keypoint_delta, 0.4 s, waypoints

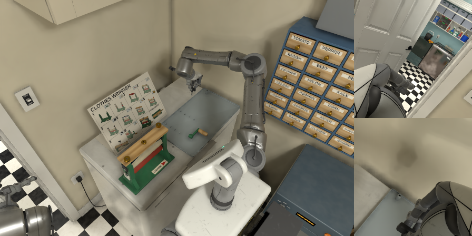R 96 903 1085, 0 100 1, 63 -1 77, 5, tips 17 41 134, 26 61 136, 7 62 135, -11 47 60. L -545 748 415, 1 44 90, 100 -7 3, 104, tips 9 10 133, 25 -112 135, 6 -113 135, -11 -113 131. Base. Camera 1124, 1 73 68, 100 -1 0

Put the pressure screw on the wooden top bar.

R452457424503500501497500494t501522492i497487495m499491496r500500500 L500500500m500500500 B500500500
